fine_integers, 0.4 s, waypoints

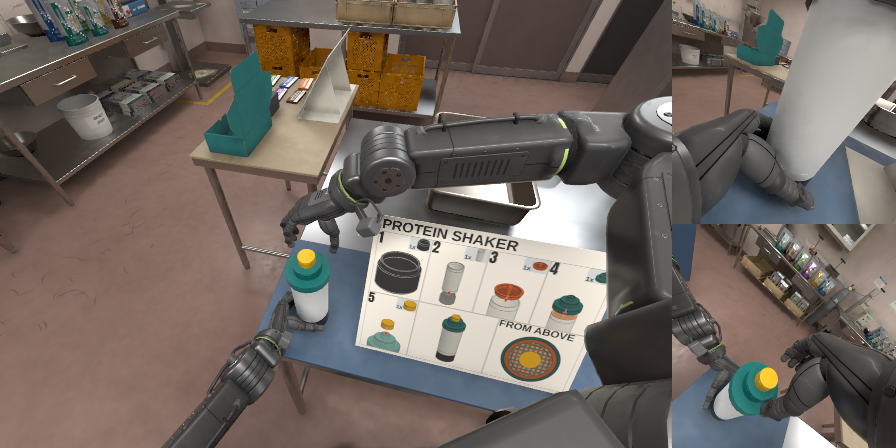R 445 -89 266, -1 5 -100, 50 86 4, 60, tips 13 3 105, 18 75 106, 3 76 106, -10 75 102, -23 77 91. L 447 -72 34, 15 -85 -50, -99 -17 0, 81, tips 13 11 103, 18 -89 104, 3 -89 105, -11 -90 102, -23 -86 87. Base. Camera 129 -26 662, 64 -22 -73, -32 -95 0
44456,-8892,26641,-8162,-30127,-702,5987,1251,304,10487,1779,7534,10554,285,7566,10550,-1035,7532,10215,-2303,7717,9094,44652,-7191,3443,17419,-14608,10016,8060,1260,1055,10294,1769,-8943,10411,319,-8945,10549,-1075,-8993,10234,-2346,-8627,8666,0,0,0

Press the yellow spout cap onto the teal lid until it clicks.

44422,-14810,29049,-8148,-30112,-686,6005,1272,252,10483,1778,7536,10505,286,7571,10542,-1032,7579,10211,-2308,7794,9102,44175,-4579,5047,17423,-14612,10015,8060,1299,1046,10305,1755,-8863,10424,300,-8958,10550,-1093,-9002,10239,-2375,-8787,8565,-11,8,2
